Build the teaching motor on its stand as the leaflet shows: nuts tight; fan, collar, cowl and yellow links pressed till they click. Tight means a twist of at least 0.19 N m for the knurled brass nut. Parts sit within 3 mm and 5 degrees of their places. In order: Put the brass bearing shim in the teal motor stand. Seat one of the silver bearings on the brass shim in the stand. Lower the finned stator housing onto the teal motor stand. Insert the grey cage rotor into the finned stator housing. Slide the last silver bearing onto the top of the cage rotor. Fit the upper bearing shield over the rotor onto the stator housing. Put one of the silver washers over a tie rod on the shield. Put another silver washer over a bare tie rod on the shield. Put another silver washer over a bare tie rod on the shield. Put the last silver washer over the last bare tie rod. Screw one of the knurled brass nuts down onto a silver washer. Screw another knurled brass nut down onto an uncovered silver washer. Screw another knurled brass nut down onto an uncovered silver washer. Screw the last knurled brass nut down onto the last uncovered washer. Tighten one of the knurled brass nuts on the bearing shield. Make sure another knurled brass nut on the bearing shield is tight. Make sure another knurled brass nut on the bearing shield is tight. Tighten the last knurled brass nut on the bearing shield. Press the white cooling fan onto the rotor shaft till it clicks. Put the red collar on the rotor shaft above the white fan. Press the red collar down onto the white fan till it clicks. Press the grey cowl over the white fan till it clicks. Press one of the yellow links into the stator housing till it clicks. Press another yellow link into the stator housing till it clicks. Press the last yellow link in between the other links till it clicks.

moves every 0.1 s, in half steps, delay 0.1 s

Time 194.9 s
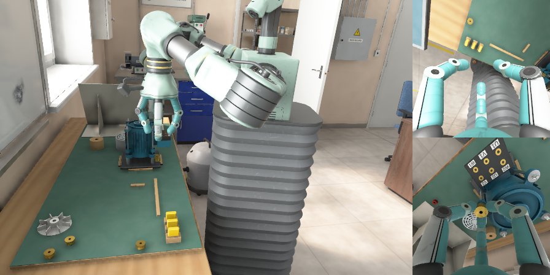C521 R448595546500600500419500442019t500482646i515509645m485510646e476511607 L475566424500600500408500540049t500532647i528484646m472484647e525530380

R502496501500630500500
R502496501500642500500
R503496502499646502500t500508497i491495496m509492495
R503496502499646502500t500509496i489494495m511491494
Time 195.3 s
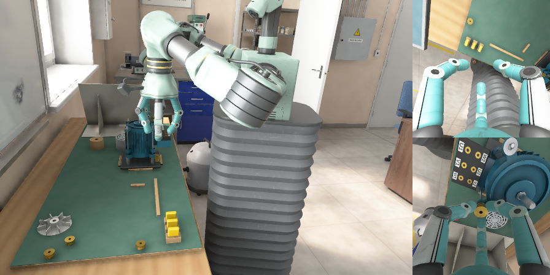C521 R448595546500600500400500504019t500482646i515508645m485510646e476511606 L475566424500600500408500540049t500532647i528484646m472484647e525530380

R504496501499648502500t500510495i489494494
R504496501498648499500
R504496501498646499500t500510496i489494494
R503496502498646499500m511491493
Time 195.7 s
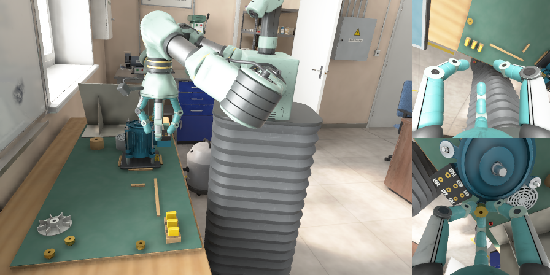C521 R448595546500600500438500578019t500483646i515509646m485509646e476513608 L475566424500600500408500540049t500532647i528484646m472484647e525530380

R504496501500646500500
R503496499500646500500
R503496499500646500500e497508498
R502496501500646500500
